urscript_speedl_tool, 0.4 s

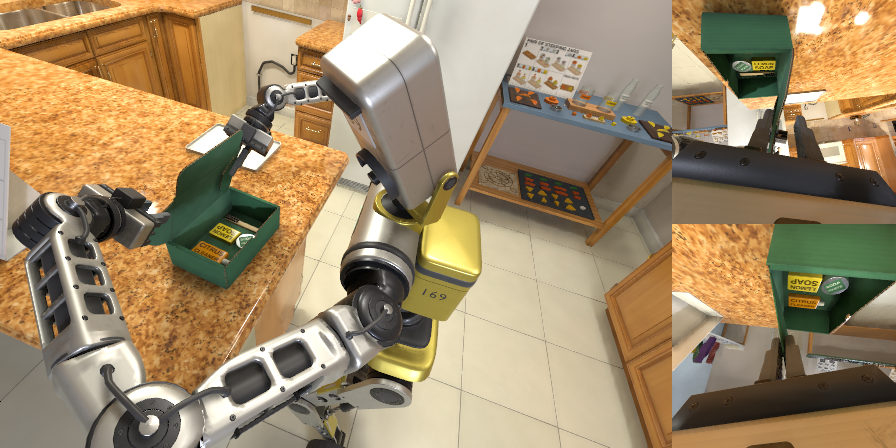R -196 506 678, -41 64 -65, 91 31 -27, 7. L -281 458 457, 13 61 78, -87 -31 38, 30. Base. Camera 677, 9 69 71, 99 -13 0

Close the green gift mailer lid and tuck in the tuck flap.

speedl(in_tool([0.000, 0.000, 0.000, 0.00, 0.00, 0.00]), a=5) # right
rq_move(255) # right
speedl(in_tool([0.087, 0.101, 0.020, 0.00, 0.00, 0.00]), a=5) # left
rq_move(126) # left
set_base([0.000, 0.000, 0.000])
